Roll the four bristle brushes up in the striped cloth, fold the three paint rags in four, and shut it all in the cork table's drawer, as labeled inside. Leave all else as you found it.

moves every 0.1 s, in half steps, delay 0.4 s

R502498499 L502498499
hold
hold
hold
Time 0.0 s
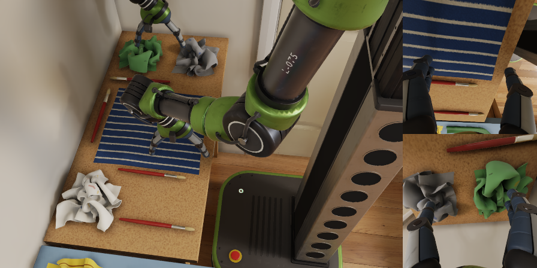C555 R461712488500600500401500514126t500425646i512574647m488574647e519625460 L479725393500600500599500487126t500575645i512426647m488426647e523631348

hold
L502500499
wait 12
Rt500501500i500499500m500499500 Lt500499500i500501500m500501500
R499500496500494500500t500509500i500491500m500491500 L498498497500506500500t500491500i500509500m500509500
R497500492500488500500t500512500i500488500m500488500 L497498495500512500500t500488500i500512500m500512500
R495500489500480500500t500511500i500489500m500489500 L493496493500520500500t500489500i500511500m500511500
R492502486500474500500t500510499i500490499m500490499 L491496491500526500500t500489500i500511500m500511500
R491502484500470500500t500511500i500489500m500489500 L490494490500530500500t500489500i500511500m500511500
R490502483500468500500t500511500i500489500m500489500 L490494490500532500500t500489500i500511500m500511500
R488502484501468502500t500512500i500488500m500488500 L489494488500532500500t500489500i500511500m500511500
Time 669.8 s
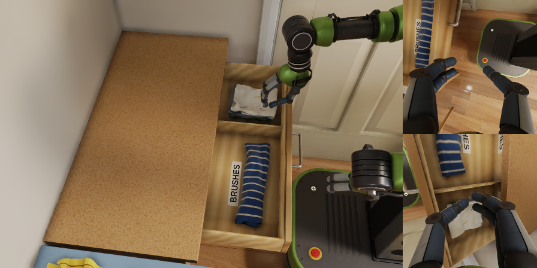C555 R544726436450586487413452512004t500490645i512511647m488511647e643658450 L585725363480592535597522498048t500533645i512468647m488468647e661644331

R451516549t500508496i500494497m500494497
R472510530503502498500t500510495i500492497m500492497
R486504515t500506497i500495498m500495498
Rt500501500i500499500m500499500
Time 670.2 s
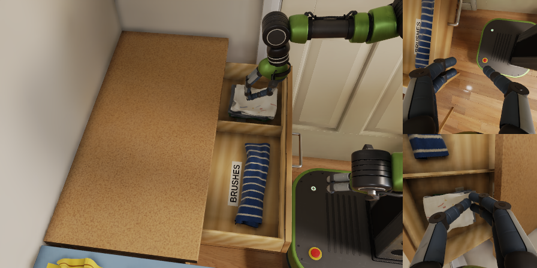C555 R531731449452587491413453513000t500494645i512506646m488506646e627660448 L585725363480592535597522498048t500533645i512468647m488468647e661644331

hold
Rt500501500
hold
R500502500
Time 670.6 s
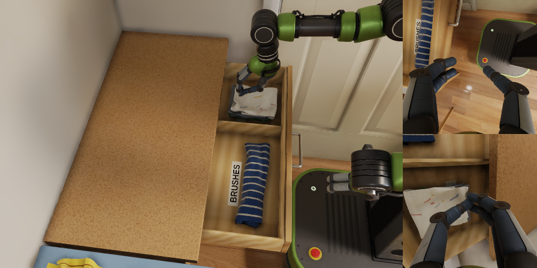C555 R527733453452588492412453513000t500497644i512504646m488504646e622660449 L585725363480592535597522498048t500533645i512468647m488468647e661644331

R497506500500500497500
R494514499501500494500
R490520500501502492500
R487526499502502489500
R486528500502502489500
R488530501502502489500
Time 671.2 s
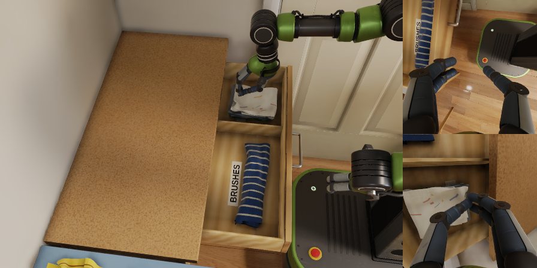C555 R527733453453588493412454513000t500496645i512505646m488505646e622660449 L585725363480592535597522498048t500533645i512468647m488468647e661644331

R490530503503500490500
R492532503501500492500
R496532505
R500532507
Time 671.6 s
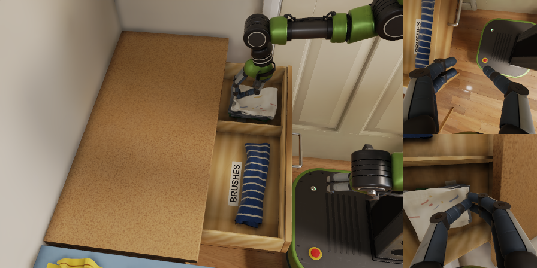C555 R525738453458591494410459513000t500496645i512505646m488505646e614659450 L585725363480592535597522498048t500533645i512468647m488468647e661644331

R504530512
R504526517
R505520524
R505514528
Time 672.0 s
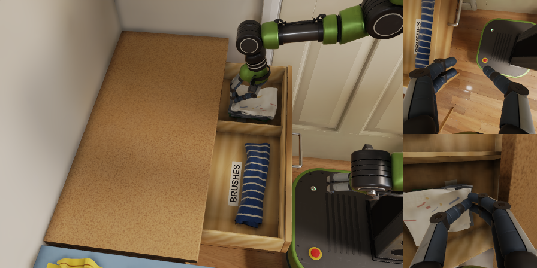C555 R523743453462592495408463513000t500496645i512505646m488505646e610658450 L585725363480592535597522498048t500533645i512468647m488468647e661644331

R506510533t500504498i500497499m500497499
R506506533t500507496i500494497m500494497
R507502534t500509496i500493497m500493497
R507500534t500509496i500493497m500493497
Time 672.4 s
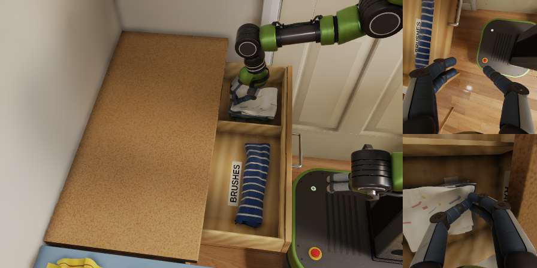C555 R524747456462592495408463513000t500496645i512505646m488505646e608658451 L585725363480592535597522498048t500533645i512468647m488468647e661644331

R507500534t500508496
R506500533
R506500533
R505498535t500505498i500495498m500495498
